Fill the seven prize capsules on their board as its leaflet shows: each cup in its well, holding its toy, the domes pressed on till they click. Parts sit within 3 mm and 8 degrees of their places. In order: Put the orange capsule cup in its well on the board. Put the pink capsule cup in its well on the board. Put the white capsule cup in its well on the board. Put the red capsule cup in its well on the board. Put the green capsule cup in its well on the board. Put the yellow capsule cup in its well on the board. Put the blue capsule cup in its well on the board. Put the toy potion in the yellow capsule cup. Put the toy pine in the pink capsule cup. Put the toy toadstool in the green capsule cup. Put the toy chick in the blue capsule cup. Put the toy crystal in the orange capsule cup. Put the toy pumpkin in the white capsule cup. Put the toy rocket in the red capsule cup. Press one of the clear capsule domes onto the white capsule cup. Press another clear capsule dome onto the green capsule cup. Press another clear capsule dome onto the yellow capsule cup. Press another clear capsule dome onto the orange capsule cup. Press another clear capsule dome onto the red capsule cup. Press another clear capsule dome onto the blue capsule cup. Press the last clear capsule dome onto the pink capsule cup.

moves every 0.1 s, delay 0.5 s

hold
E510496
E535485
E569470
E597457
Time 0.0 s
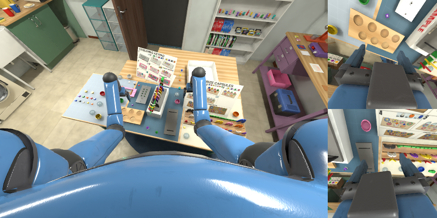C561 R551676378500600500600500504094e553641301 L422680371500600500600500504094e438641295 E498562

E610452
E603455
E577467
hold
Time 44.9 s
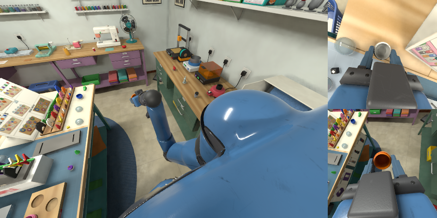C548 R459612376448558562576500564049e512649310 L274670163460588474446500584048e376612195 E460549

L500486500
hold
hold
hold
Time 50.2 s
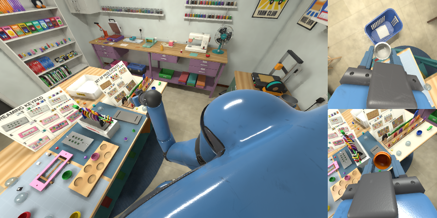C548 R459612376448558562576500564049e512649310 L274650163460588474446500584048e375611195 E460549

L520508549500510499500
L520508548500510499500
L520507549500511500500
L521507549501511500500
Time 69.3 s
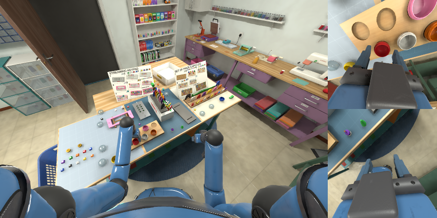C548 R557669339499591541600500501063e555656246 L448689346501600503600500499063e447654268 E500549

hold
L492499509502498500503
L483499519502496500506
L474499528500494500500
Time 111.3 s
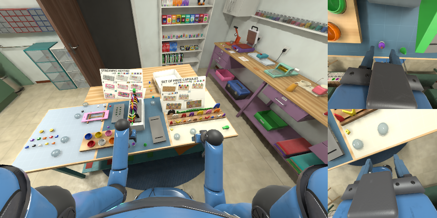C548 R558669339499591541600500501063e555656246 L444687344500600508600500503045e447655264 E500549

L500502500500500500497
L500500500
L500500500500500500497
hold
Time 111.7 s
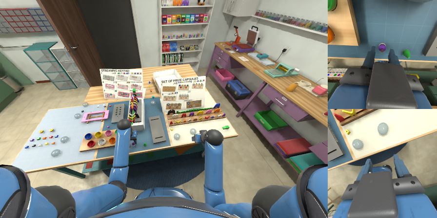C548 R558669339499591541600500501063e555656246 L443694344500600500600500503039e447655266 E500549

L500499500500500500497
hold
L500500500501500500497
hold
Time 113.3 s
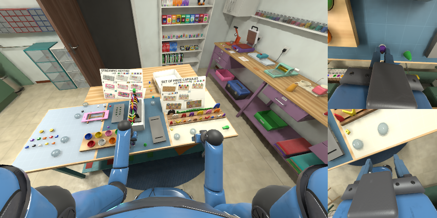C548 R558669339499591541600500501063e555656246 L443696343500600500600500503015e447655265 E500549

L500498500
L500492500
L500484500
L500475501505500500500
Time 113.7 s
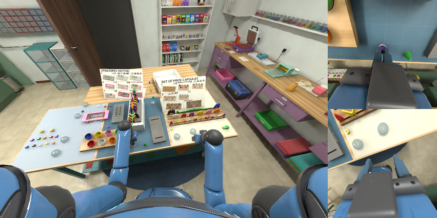C548 R558669339499591541600500501063e555656246 L443696344500600500600500503009e447655265 E500549

L500469502509500500500
L500472502509500500500
L500480501507500500500
L500490501
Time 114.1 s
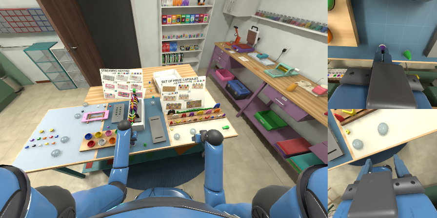C548 R558669339499591541600500501063e555656246 L443694343500600500600500503008e447655266 E500549

L500497501501500500500
hold
hold
L492495497503498500500
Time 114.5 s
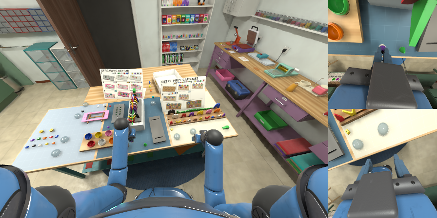C548 R558669339499591541600500501063e555656246 L443683344500599511600500504008e447655264 E500549

L481490496506495500500
L468490499505491500500
L458493503503487501500
L453496508501486501500
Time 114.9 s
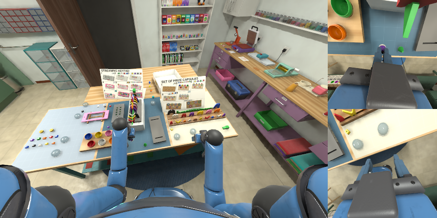C548 R558669339499591541600500501063e555656246 L443680345500599514600500504008e447655264 E500549

L452499512499487500500
L452501513498488500500
L452502513497489500500
L452502513496489499500
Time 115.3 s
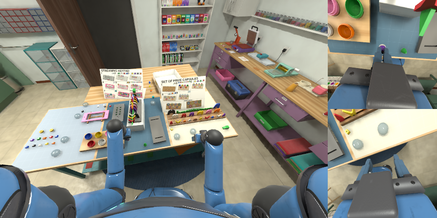C548 R557669339499591541600500501063e555656246 L435677344498598520599499511008e445655262 E500549

L453502513495490498500
L454502514495491498500
L454502514494491498500
L456501512493492497500
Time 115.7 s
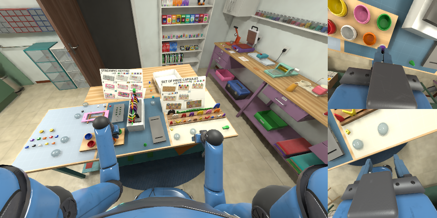C548 R558669339499591541600500501063e555656246 L414676348495598519595500531008e441654269 E500549

L459501511493493496500
L468501509495495497500
L478500506498497499500
L489499503499498500500
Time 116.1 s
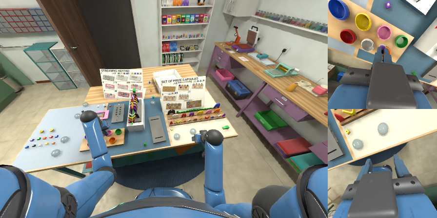C548 R558669339499591541600500501063e555656246 L394678354495599511589499545008e430649282 E500549

hold
hold
L501500500
L500502500
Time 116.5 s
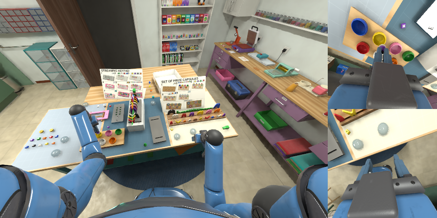C548 R558669339499591541600500501063e555656246 L376678359500600501584499554008e418639293 E500549

L500508500501500501500
L500514499
L500517499
L500517499
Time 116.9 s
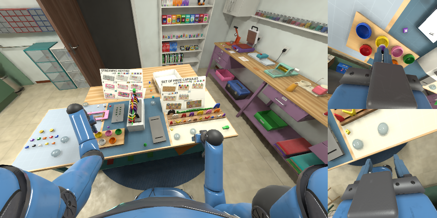C548 R558669339499591541600500501063e555656246 L373678359501600499583500555008e416638295 E500549

L500516499
L500514500
L500511500
L500508500
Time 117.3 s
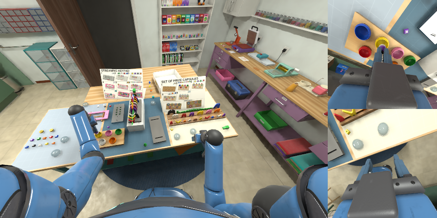C548 R558669339499591541600500501063e555656246 L373682359500600500583500555008e417639294 E500549

L500504500
L500501500500500500506
hold
hold
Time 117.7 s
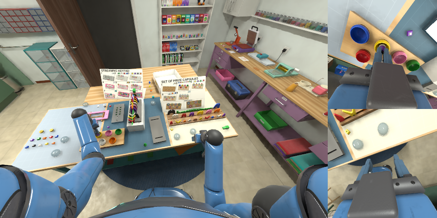C548 R558669339499591541600500501063e555656246 L373689359500600500583500555008e418639293 E500549

hold
L500498500
L500493500
L500486500
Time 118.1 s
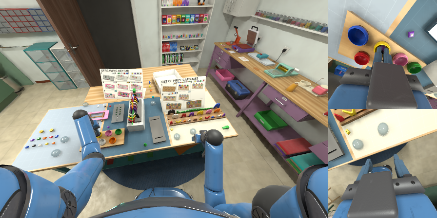C548 R558669339499591541600500501063e555656246 L373691359500600500583500555008e418639293 E500549

L500482500
L500481499
L500482499
L500486500
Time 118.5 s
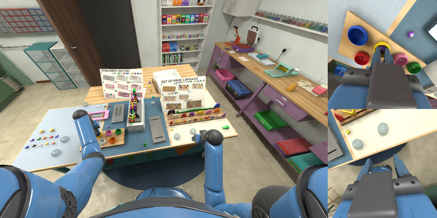C548 R558669339499591541600500501063e555656246 L373691359500600500583500555014e418639293 E500549

L501492500
hold
hold
hold
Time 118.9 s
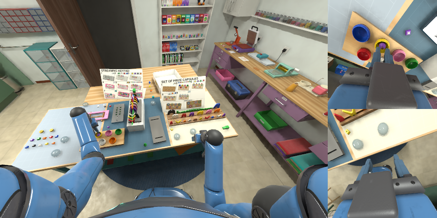C548 R558669339499591541600500501063e555656246 L373684359500600500583500555014e417639294 E500549

L510499496501499500503
L523498491502498501508
L534497488504497503500
L542496486506496504513
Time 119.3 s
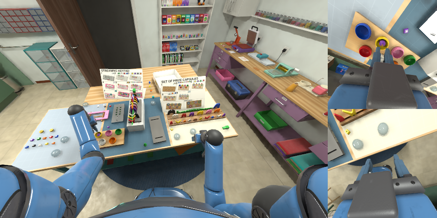C548 R558669339499591541600500501063e555656246 L373680359500600500583500555014e417638294 E500549

L546495484507497503500
L547495483508497502506
L547496484507498501500
L547497484506499500505
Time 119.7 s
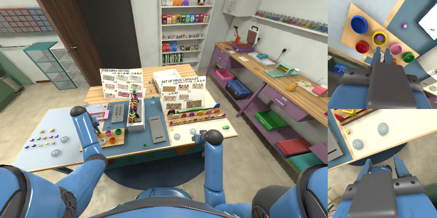C548 R558669339500591541600500501063e555656246 L380680357498600503582500557014e421641291 E500549

L548497485505500499500
L549497486504500498506
L550498489502502498500
L551499491501503497504
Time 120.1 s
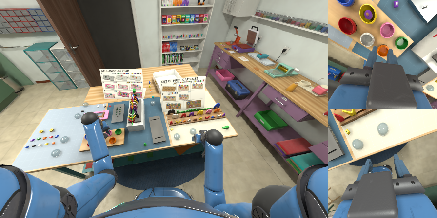C548 R557669339499591541600500501063e555656246 L400678350493599514579497561031e433651277 E500549

L552501494501504497500
L552503498500505497500
L552505501498505497500
L551507503497505497500
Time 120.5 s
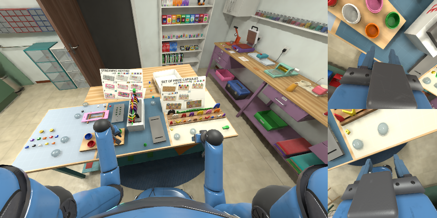C548 R558669339500591541600500501063e555656246 L421676344494598521579492561042e443655264 E500549

L549512504496504497500
L544517503494503498500
L529519502493501499500
L514518501493499500500
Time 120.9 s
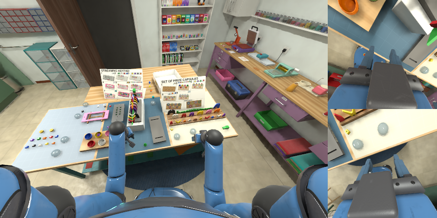C548 R558669339500591541600500501063e555656246 L444677341498598521582489556046e447656258 E500549

L505511500495499500500
hold
hold
hold
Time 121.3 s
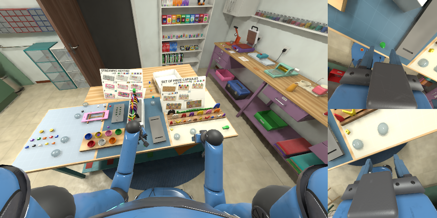C548 R557669339500591541600500501063e555656246 L464683342502599514585491552046e449655261 E500549

L499508500496499500497
L499517499492499501496
L499519500494500501500
L499517501
L500515500500500500497
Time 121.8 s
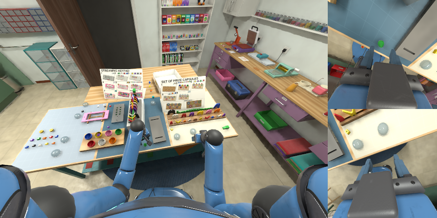C548 R558669339500591541600500501063e555656246 L466687342501600508584494554046e450655264 E500549

L500513499
L500507499500500500497
hold
L500500501500500500497
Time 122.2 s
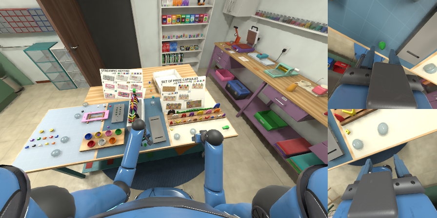C548 R558669339499591541600500501063e555656246 L465692342501600500584499555042e450655266 E500549

hold
L500499500500500500497
hold
L500500500500500500497
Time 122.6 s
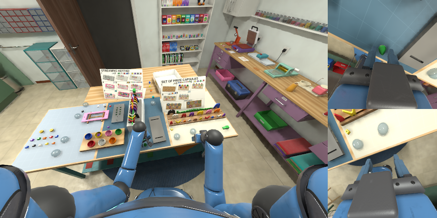C548 R558669339499591541600500501063e555656246 L465698342500600500584500555036e450655265 E500549

L500500500
L500500500500500500497
hold
L500500500500500500497
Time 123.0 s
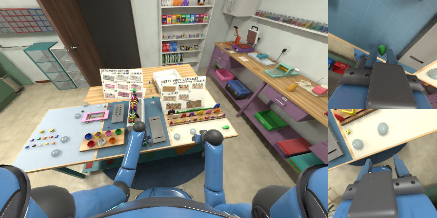C548 R558669339499591541600500501063e555656246 L465698342500600500584500555030e450655265 E500549

hold
L500499500501500500497
hold
L500500499500500500497
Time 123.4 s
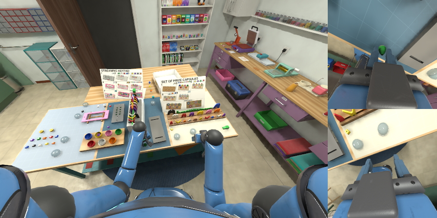C548 R558669339499591541600500501063e555656246 L465698342500600500584500555024e450655265 E500549

hold
hold
L500496500
L500487500
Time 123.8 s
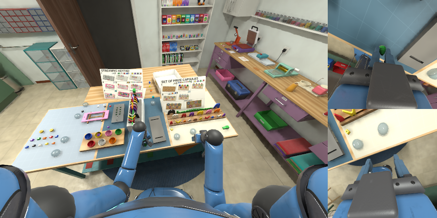C548 R558669339499591541600500501063e555656246 L465698342500600500584500555018e450655265 E500549

L500476501502500500500
L500467502506500499500
L500466502509500498500
L500473501508500498500
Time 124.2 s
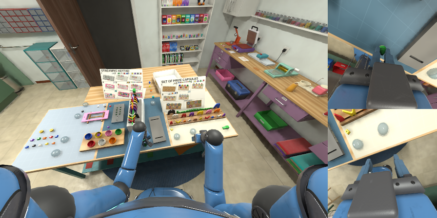C548 R558669339499591541600500501063e555656246 L465698342500600500584499555016e450655265 E500549

L500483501505500499500
L500493501
L501499500501500500500
hold
